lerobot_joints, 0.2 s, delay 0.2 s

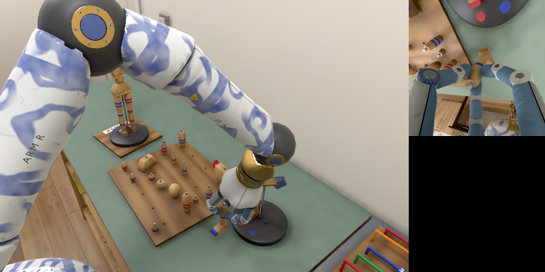R joints -20 40 -31 102 47 61 103, 510 64 101, -8 37 -93, -77 -61 -17, 14, tips 0 -17 145, 12 7 144, -14 6 145. Torso joints 590. Base. Camera 204 -283 624, 48 67 -56, 81 -59 -1
{"j1.pos": -19.6, "j2.pos": 40.1, "j3.pos": -30.7, "j4.pos": 101.9, "j5.pos": 47.2, "j6.pos": 61.0, "j7.pos": 103.0, "grip.pos": 10, "thumb_x.pos": 0.0, "thumb_y.pos": -16.5, "thumb_z.pos": 145.0, "index_x.pos": 12.0, "index_y.pos": 7.2, "index_z.pos": 144.0, "middle_x.pos": -13.6, "middle_y.pos": 6.0, "middle_z.pos": 145.0, "t1.pos": 590.5, "forward.pos": 0.0, "left.pos": 0.0, "turn_left.pos": 0.0}

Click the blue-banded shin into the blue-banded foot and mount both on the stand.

{"j1.pos": -11.7, "j2.pos": 48.1, "j3.pos": -31.5, "j4.pos": 85.8, "j5.pos": 46.0, "j6.pos": 69.0, "j7.pos": 105.4, "grip.pos": 0, "thumb_x.pos": 0.0, "thumb_y.pos": 5.3, "thumb_z.pos": 132.8, "index_x.pos": -13.3, "index_y.pos": -7.2, "index_z.pos": 125.5, "middle_x.pos": 14.7, "middle_y.pos": -9.6, "middle_z.pos": 124.8, "t1.pos": 590.5, "forward.pos": -0.2, "left.pos": -0.1, "turn_left.pos": 0.0}
